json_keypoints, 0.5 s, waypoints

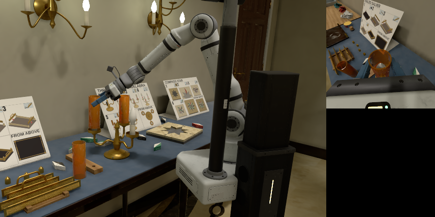R 376 528 1043, 10 82 -57, 99 -11 1, 51. Base. Camera -933 681 1333, 91 -34 -23, -34 -94 4
{"arm": {"points": [364.4, 430.2, 1111.3, 341.0, 532.3, 1042.8, 411.5, 524.4, 1043.9]}, "base": [0.0, 0.0, 0.000]}

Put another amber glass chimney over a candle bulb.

{"arm": {"points": [363.1, 430.5, 1105.2, 342.0, 532.4, 1036.8, 408.1, 525.0, 1037.7]}, "base": [0.3, 0.0, 0.000]}
